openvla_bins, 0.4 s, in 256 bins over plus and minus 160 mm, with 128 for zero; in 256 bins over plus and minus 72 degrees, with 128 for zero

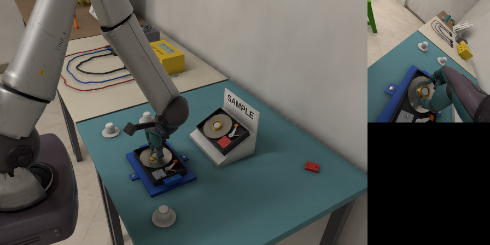R -83 86 963, 2 81 58, -42 -52 74, 27, tips 15 18 124, 15 75 125, 7 44 74, -10 41 66, -21 39 60. Base. Camera 668, -1 -82 -58

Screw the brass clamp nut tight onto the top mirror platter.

128 128 129 126 62 82 71 128 128 128 128 128 128 128 128 128 128 128 128 128 128 128 128 128 128
